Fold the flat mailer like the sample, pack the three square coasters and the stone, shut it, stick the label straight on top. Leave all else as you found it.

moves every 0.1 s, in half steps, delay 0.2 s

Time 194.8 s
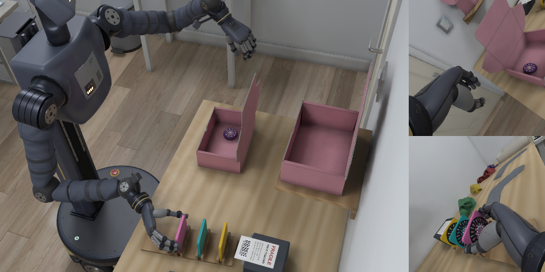C548 R461811437596521479478500402089t515496624i521599625m504599625r487599622l472600605e345819486 L515770592520598500431514571030t515476625i521431625m504431625r488431621l473429609e449775657

Rt500513502i500494501m500499500l501496502
Rt500522501i500490501m500497500r500498500
Rt500527500i500487501m500494500r500497501
R500490500r500496501
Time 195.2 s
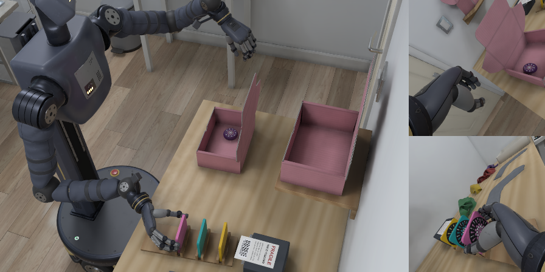C548 R461811437596521479478500402087t516496624i521597625m504598625r487596621l472595607e345819486 L515770592520598500431514571030t515476625i521431625m504431625r488431621l473429609e449775657

R500468500i500486501m500493500
R498442500t500524501i500486502r501496501
R492422503e510496470
R494424513497496505500e509494464
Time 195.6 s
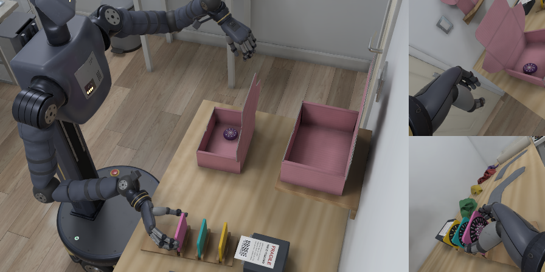C548 R461807437595521479478500402085t515498624i521597625m504598625r487597622l473594607e345819485 L515770592520598500431514571030t515476625i521431625m504431625r488431621l473429609e449775657

R504446530492490515500e511492464
R514468545489484522500e512492468
R519482554485480524500r500498500e514492468
R522488556485478526500e520492469
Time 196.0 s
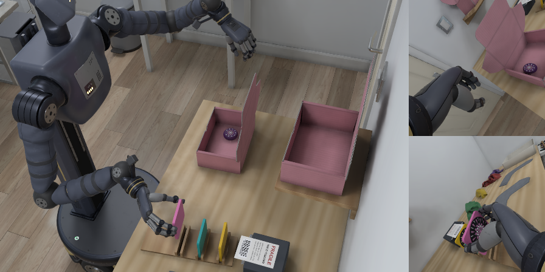C548 R461793441595527482483495402085t515498624i521598625m504598625r488597622l473594607e347818479 L515770592520598500431514571030t515476625i521431625m504431625r488431621l473429609e449775657

R524490555485478526500e528492470
R524488557485478526500e534492471
R524490557483478526500e541492474
R524490557483478526500e545490478
